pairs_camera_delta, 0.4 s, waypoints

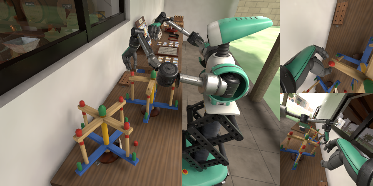R 108 -415 1232, -15 98 10, -47 2 -88, 38, tips 15 20 124, 24 74 125, 6 73 125, -10 40 66, -22 39 60. L -51 -165 1057, 10 98 15, 66 5 -75, 37, tips 14 -21 125, 24 -73 125, 7 -73 125, -10 -40 66, -21 -39 59. Base. Camera 774, 2 -83 -56

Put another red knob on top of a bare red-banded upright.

R: position x=+0 y=+1 z=-1 rotation rx=+0.3 ry=+0.1 rz=-0.4 grip=-1 thumb thumb_x=+0 thumb_y=+0 thumb_z=+0 index index_x=+0 index_y=+0 index_z=+0 middle middle_x=+0 middle_y=+0 middle_z=+0 ring ring_x=+0 ring_y=+0 ring_z=+0 little little_x=+0 little_y=+0 little_z=+0 | L: position x=+0 y=+8 z=+2 rotation rx=+0.2 ry=-0.2 rz=+0.1 grip=-1 thumb thumb_x=+0 thumb_y=+0 thumb_z=+0 index index_x=+0 index_y=+0 index_z=+0 middle middle_x=+0 middle_y=+0 middle_z=+0 ring ring_x=+0 ring_y=+0 ring_z=+0 little little_x=+0 little_y=+0 little_z=+0 | base forward=+0 left=+0 turn_left=+0.0
